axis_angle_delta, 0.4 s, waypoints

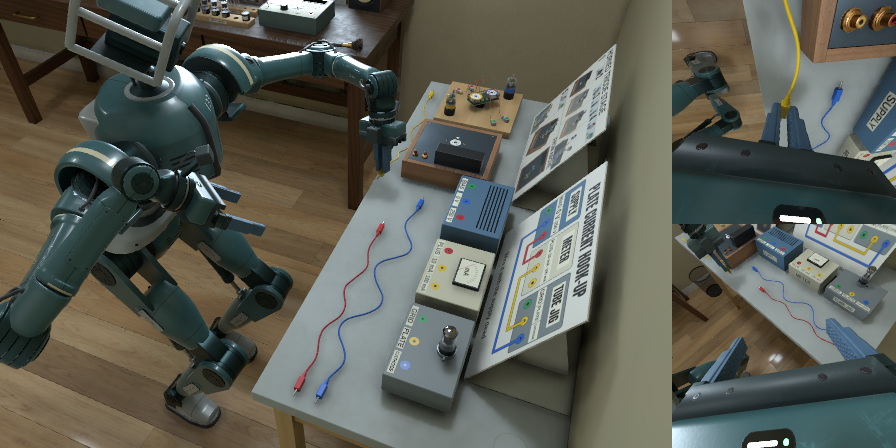R 338 -172 269, 54 56 -63, 78 -61 12, 110. L 449 287 73, 13 -22 -97, 95 -25 19, 11. Base. Camera 797 -803 964, -29 66 -69, 92 39 -2

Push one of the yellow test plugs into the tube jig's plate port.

right position: 0.0 0.0 0.0
left position: 2.1 -11.7 1.5; rotation: 0.62 -0.25 -0.75 29.1; gripper: 0.0
base: 0.0 0.0 0.0
